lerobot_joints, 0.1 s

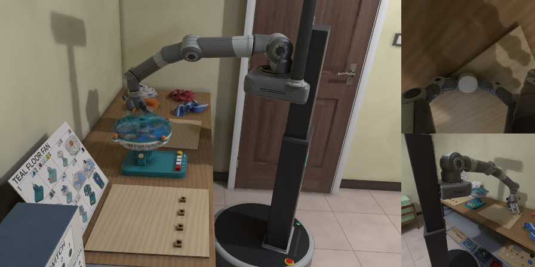R joints -21 89 -37 45 26 66 85, 765 75 14, -2 -4 -100, -37 -93 5, 41, tips 0 -34 158, 30 124 157, 0 31 160, -30 124 157. Torso joints 910. Base. Camera -201 1603 805, 32 -85 -42, -92 -38 6
{"j1.pos": -21.2, "j2.pos": 89.4, "j3.pos": -37.2, "j4.pos": 45.5, "j5.pos": 25.7, "j6.pos": 66.4, "j7.pos": 85.0, "grip.pos": 27, "thumb_x.pos": 0.0, "thumb_y.pos": -33.6, "thumb_z.pos": 157.8, "index_x.pos": 30.3, "index_y.pos": 124.4, "index_z.pos": 157.3, "middle_x.pos": 0.0, "middle_y.pos": 30.6, "middle_z.pos": 159.8, "ring_x.pos": -30.3, "ring_y.pos": 124.3, "ring_z.pos": 157.2, "t1.pos": 910.0, "forward.pos": 0.0, "left.pos": 0.0, "turn_left.pos": 0.0}

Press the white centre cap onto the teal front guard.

{"j1.pos": -21.2, "j2.pos": 89.4, "j3.pos": -37.2, "j4.pos": 45.3, "j5.pos": 25.7, "j6.pos": 66.5, "j7.pos": 85.1, "grip.pos": 23, "thumb_x.pos": 0.0, "thumb_y.pos": -31.5, "thumb_z.pos": 157.8, "index_x.pos": 30.3, "index_y.pos": 124.7, "index_z.pos": 157.3, "middle_x.pos": 0.0, "middle_y.pos": 27.9, "middle_z.pos": 159.9, "ring_x.pos": -30.3, "ring_y.pos": 123.4, "ring_z.pos": 157.6, "t1.pos": 910.0, "forward.pos": 0.2, "left.pos": 0.0, "turn_left.pos": 0.0}
